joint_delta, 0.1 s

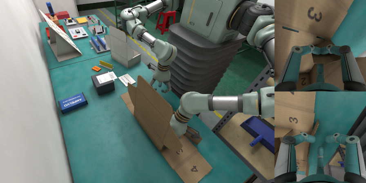R joints 80 2 -103 104 -132 94 91, 362 74 88, 0 1 -100, -97 26 0, 31, tips 0 -23 133, 20 12 133, -20 12 133. L joints 81 55 -117 108 -146 61 113, 498 317 37, 34 2 -94, 50 84 20, 1, tips 0 7 130, 5 -2 130, -11 -6 133. Torso joints 411. Base. Camera 768 486 655, -37 -58 -72, -86 51 3

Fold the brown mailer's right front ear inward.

R500500500498501500498500t500500500i501500500m499500500 L493519500500497499504501t500488492i485508487m520511484 B497502485
